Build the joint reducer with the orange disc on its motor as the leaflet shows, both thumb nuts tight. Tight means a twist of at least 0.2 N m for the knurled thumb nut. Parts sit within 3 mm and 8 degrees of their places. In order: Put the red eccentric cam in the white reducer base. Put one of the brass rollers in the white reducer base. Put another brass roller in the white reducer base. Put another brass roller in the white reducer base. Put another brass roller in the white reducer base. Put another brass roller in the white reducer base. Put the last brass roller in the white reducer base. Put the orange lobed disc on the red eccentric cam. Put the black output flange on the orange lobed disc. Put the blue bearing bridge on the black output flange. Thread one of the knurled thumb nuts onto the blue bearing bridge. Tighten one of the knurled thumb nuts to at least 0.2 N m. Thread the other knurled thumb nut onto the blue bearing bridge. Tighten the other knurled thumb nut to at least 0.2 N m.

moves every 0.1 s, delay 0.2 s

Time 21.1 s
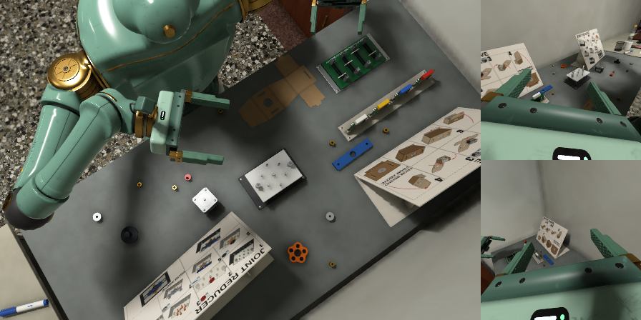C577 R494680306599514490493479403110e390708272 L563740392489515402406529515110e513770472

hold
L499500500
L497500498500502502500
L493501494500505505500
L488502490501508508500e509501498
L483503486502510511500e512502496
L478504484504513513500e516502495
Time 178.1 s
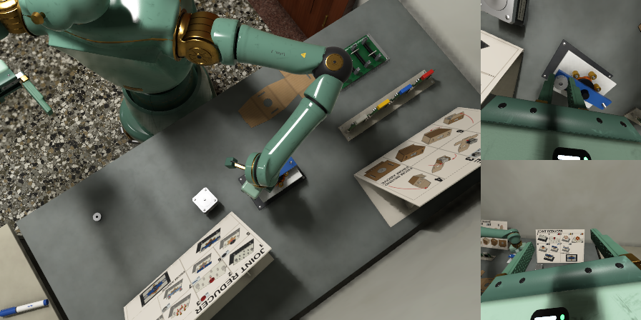C577 R398680305567514427430479431110e298709349 L514788298500600500559500581025e553716356

L501499500500518500500
L500499500500534500500
L500499501499544500500
L500500501499532500500
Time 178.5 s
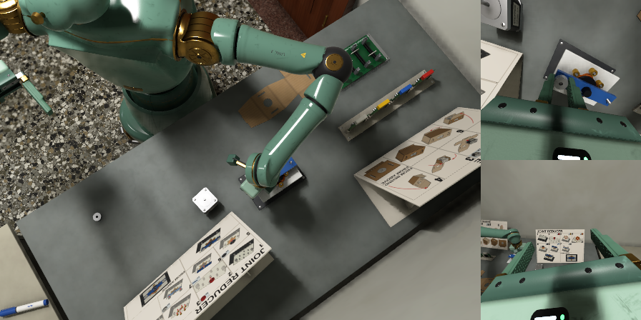C577 R398680305567514427430479431110e298709349 L514788298500600500572500569025e553716356

hold
hold
hold
L500500501500500500510
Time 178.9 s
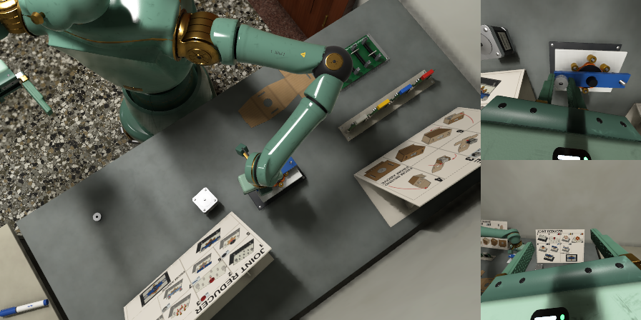C577 R398680305567514427430479431110e298709349 L514788298500600499592500539025e553715356

hold
hold
hold
L500494500
L500484500
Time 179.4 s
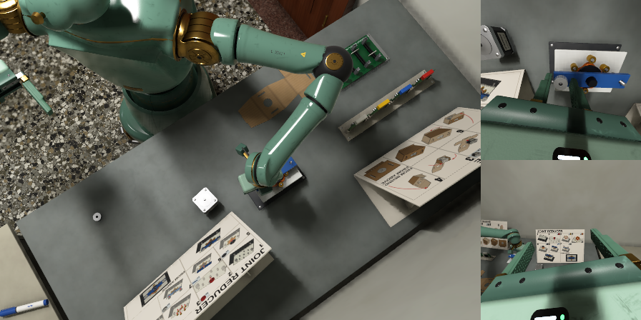C577 R398680305567514427430479431110e298709349 L514788298500600499592500539035e553715356

L492476499
L479474496500499500500e498544490
L469480495501494500500e491571478
L462490493500486500500
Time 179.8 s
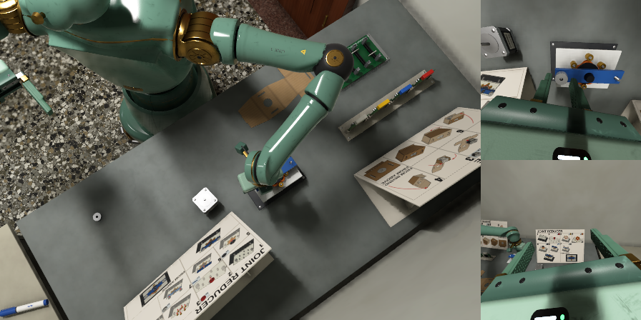C577 R398680305567514427430479432110e298709349 L512782298500600499592500539035e553713357

L458497493500482500508
L457501493500481500500e477525464
L457502493500481500500e477513465
L458503493500481500500e476509466
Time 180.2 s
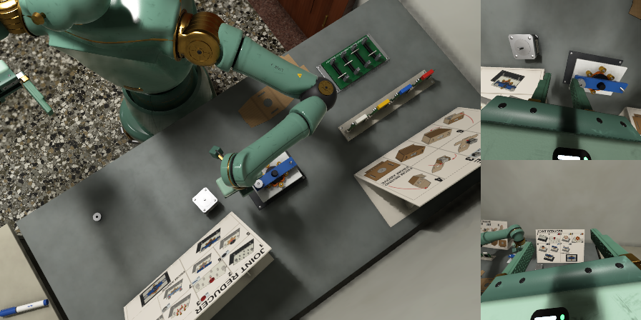C577 R399680305567514427430479432110e299709349 L497777295500600500584500554043e547738345

L459503493500481500500e475508468
L459504493500481500500e473506470
L459504493500481501500e472504472
L459504493500481501500e472503474
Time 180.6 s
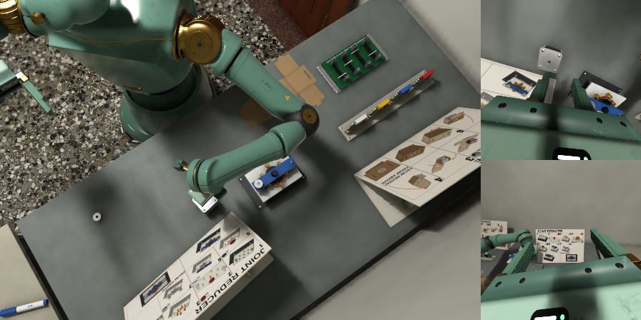C577 R398680305567514427430479432110e299709349 L479778292501600500565500576043e537743330

L459505493500481501500e470503475
L459505493499481501500e469502476
L459505494499481500500e469501478
L459505494500481500500e467499480
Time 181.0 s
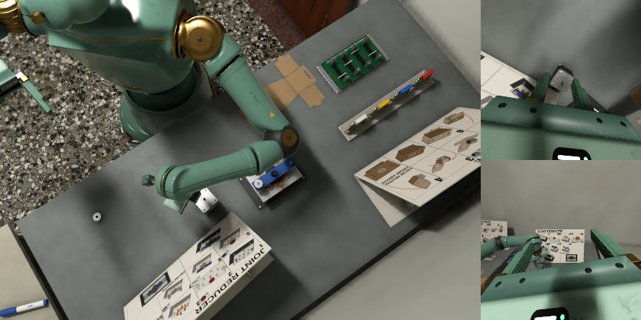C577 R398680305567514427430479432110e298708349 L462780288500600501540499591043e524744318

L460506493500481501500e467499482
L460507493499481501500e467499484
L459507493499481501500e466498486
L459506493500480501500e465497488
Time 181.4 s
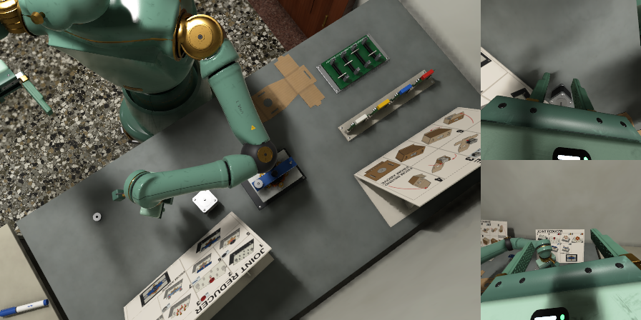C577 R398680305567514427430479432110e298709349 L444783285501600500513500599043e510744309

L460507494500480501500e465497489
L460508494499481501500e464496491
L460509493499481501500e463496493
L459508494500481501500e462495495
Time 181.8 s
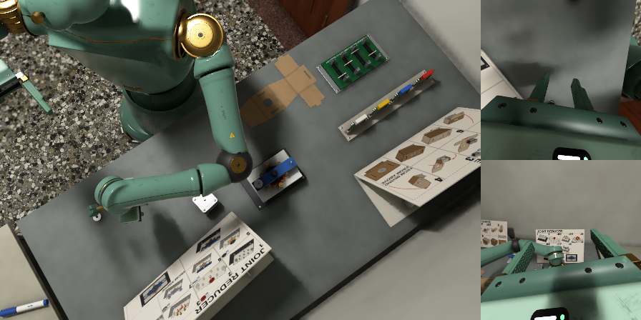C577 R398680305567514427430479432110e298709349 L427786282501600500483500599043e494742303

L460509494500481501500e461495497
L460510493500481501500e461495500
L461513494499481501500e461497502
L463517494499481501500e462503505
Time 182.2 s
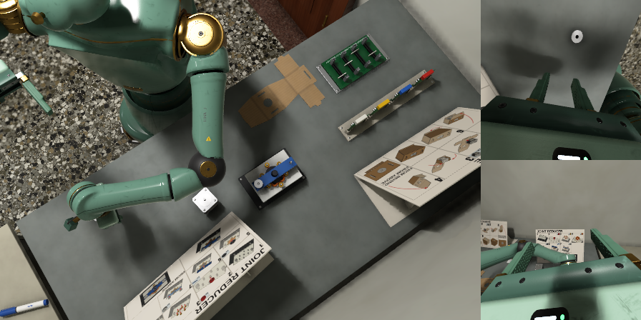C577 R398680305567514427430479432110e298708349 L409790278501600500456500590043e477739300

L470520495500483501500e468509508
L482520497500487501500e480511508
L492515499499491501500e492507505
hold
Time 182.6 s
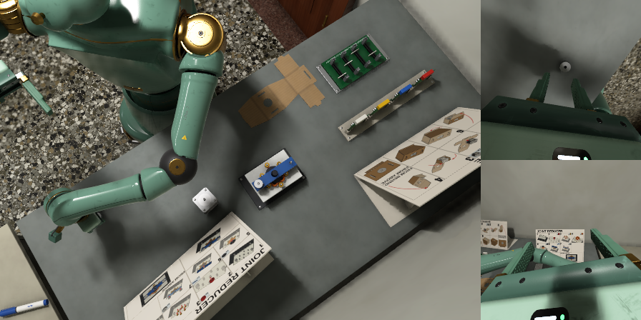C577 R398680305567514427430479432110e299709349 L394797276501600500433500574043e461740302

hold
L500500500
hold
hold
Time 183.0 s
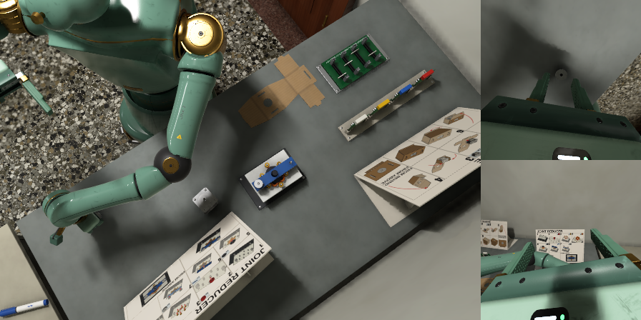C577 R398680305567514427430479431110e298709349 L392801275500600499428501569043e458741303

L499505500
L499511500501500501500
L499513500
L500512500
L500511500
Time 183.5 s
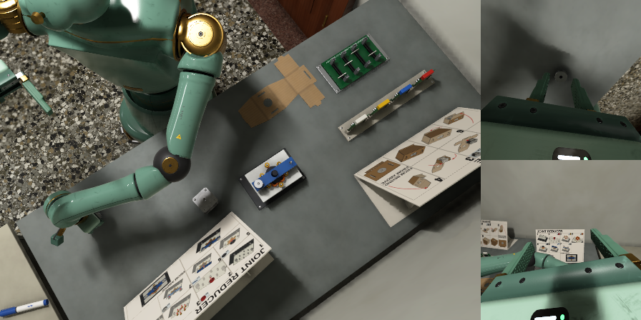C577 R398680305567514427430479432110e298709349 L392804275500600500428500569043e458743304

L500508501
L500504501
hold
L500500500
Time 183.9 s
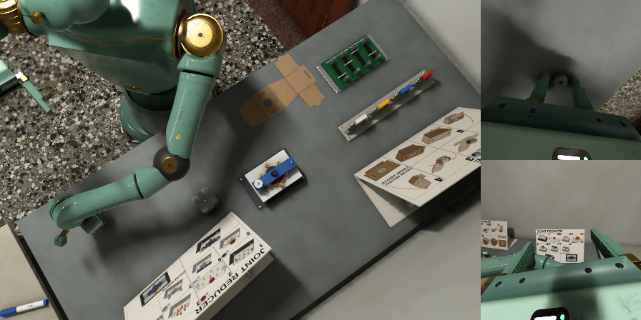C577 R398680305567514427430479432110e298709349 L392808275500600501428499569043e457745305

L500500500500500500470
hold
hold
hold
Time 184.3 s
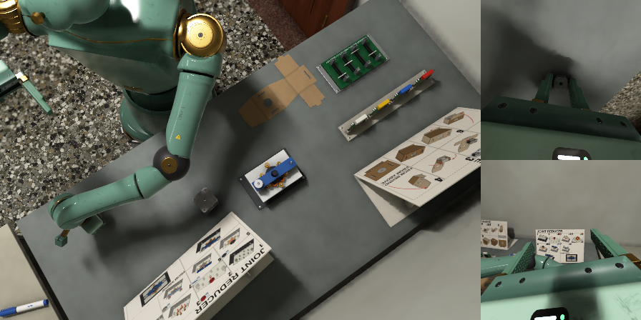C577 R398680305567514427430479431110e298709349 L392809275500600501428499569025e457746305

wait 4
L505491503
L512484506
L525481512500497500500
L537483518500494500500
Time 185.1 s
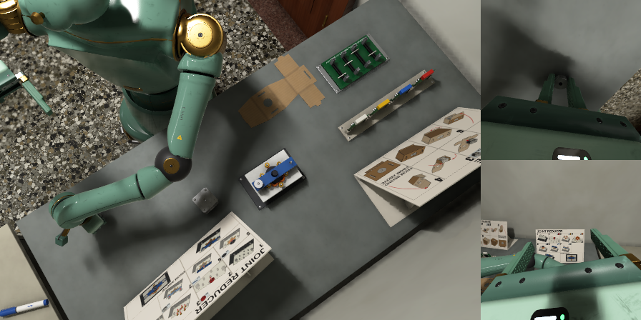C577 R398680305567514427430479431110e298709349 L393807275499600500428500569025e458745305

L545485522501489500500
L549488524501485499500
L550489524501483499500e551504505
L550489524501482499500
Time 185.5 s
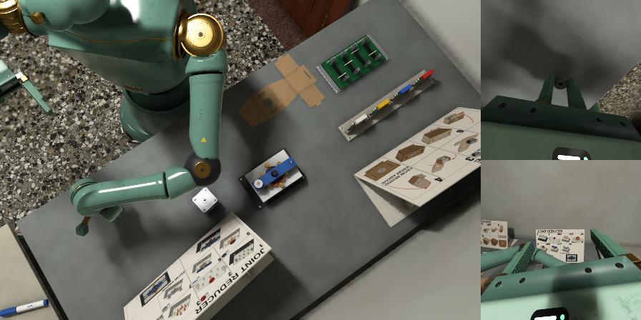C577 R398680305567514427430479431110e298709349 L409800283498600499420499560025e476744302

L550489524501482499500
L549489523501483499500
L549489524501483499500
L549489524501482499500
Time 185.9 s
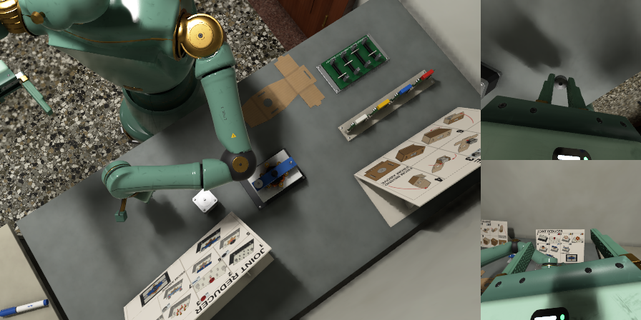C577 R398680305567514427430479431110e298709349 L430795293499600499407499537025e499745305

L550489524501482500500
L550489522501483500500
L551490521501483499500
L551490520501482499500
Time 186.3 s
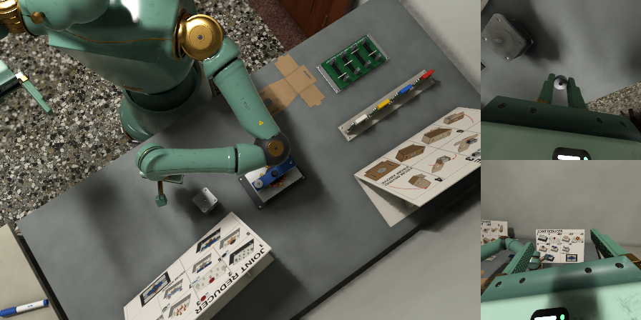C577 R398680305567514427430479431110e298709349 L451790303498600499401499512025e519743314

L552490518501482499500
L552491517501483499500
L553491514501483500500
L553491512501482500500
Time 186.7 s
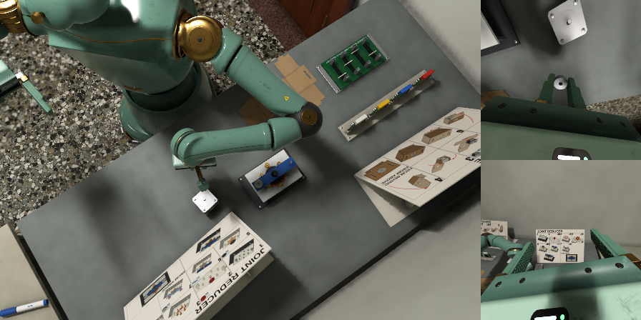C577 R398680305567514427430479431110e298709349 L472786311499600499401499487025e539737331

L554492510500482500500
L554493508500483499500
L554493505500483499500
L554494501500483500500
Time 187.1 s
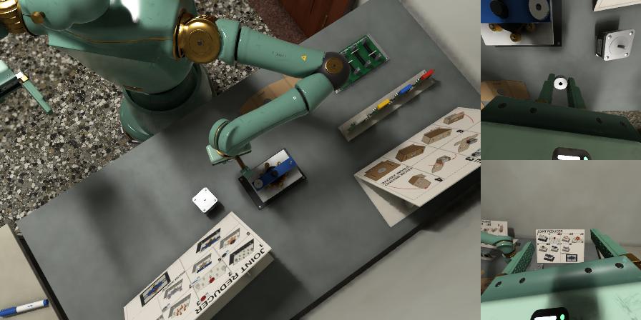C577 R398680305567514427430479431110e298709349 L496782316499600499408499461025e553721356

L554495498500483500500e499477538
L554496496500483500500
L551498495500484500500
L546499494500485499500
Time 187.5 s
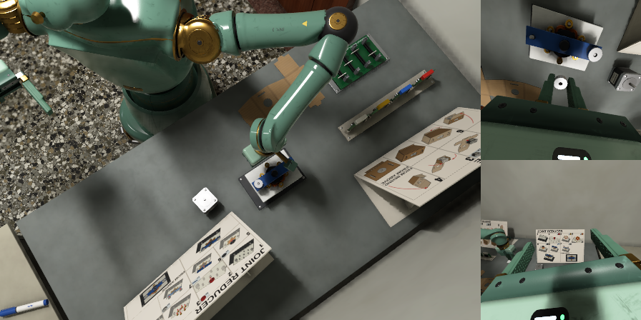C577 R398680305567514427430479431110e298709349 L519780317499600499420499439025e554706375

L534502495500489499500
L521505497500493499500
L510505498
L503504500
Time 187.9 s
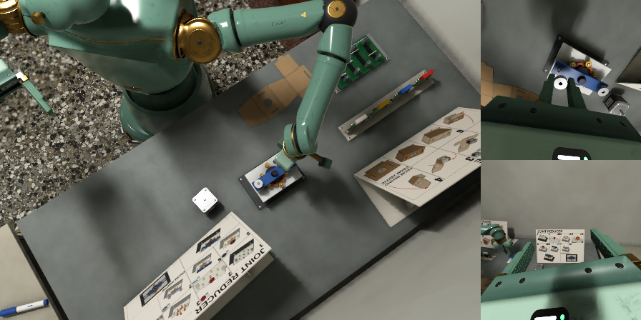C577 R398680305567514427430479431110e298709349 L536781315499600499433499425025e554702381

L500502500500500500500
L499501500
hold
hold
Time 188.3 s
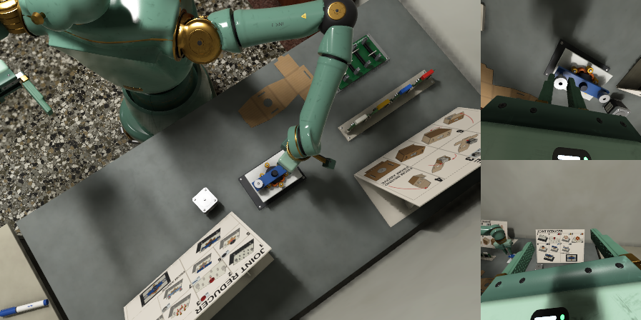C577 R398680305567514427430479431110e298709349 L538782314500600499435499424025e554703381

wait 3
L500500500
L500501500
L500502500
L500503500
L500505500
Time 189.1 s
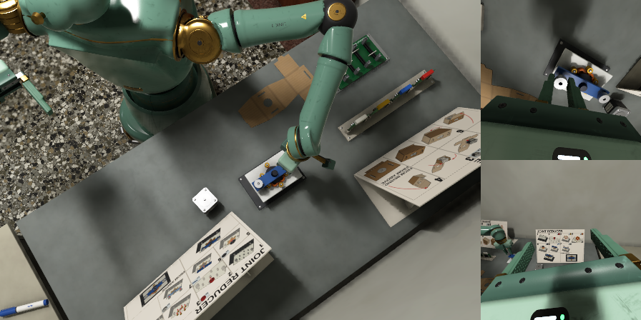C577 R398680305567514427430479431110e298709349 L538783314500600499435499424025e554703381

L500505501
L500506501
L500508501
L500508500
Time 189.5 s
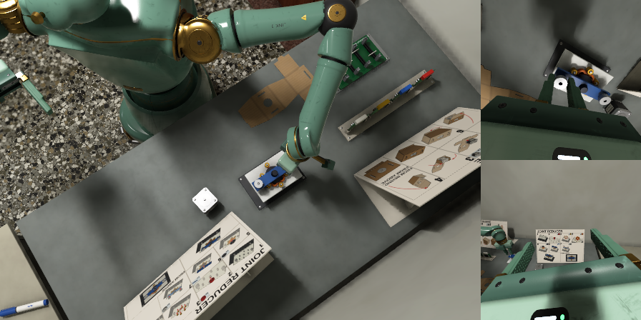C577 R398680306567514427430479431110e298709349 L538784314500600499435499424025e554703380

hold
hold
hold
L498501501500508500500
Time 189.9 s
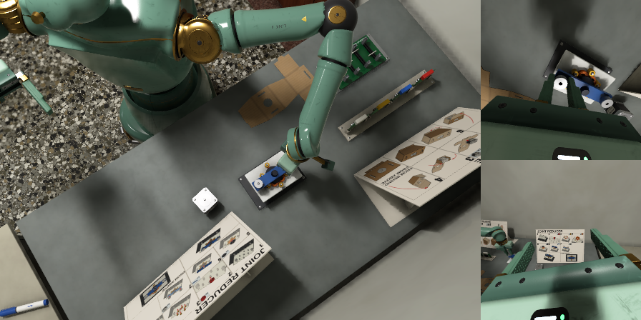C577 R398680306567514427430479432110e298709349 L538786314500600499435499424025e554704380

L498501501501518500500
L498501502501533500500e500500498
L498501502500546501500
L498501502500552501500
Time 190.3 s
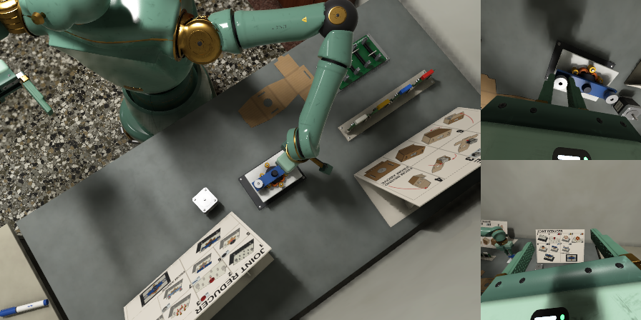C577 R399680305567514427430479432110e298709349 L538786314500600500422500437025e554703379

L498501502500553501500e500499499
L499501502500553501500
L499501502500553501500
L499501502500553501500
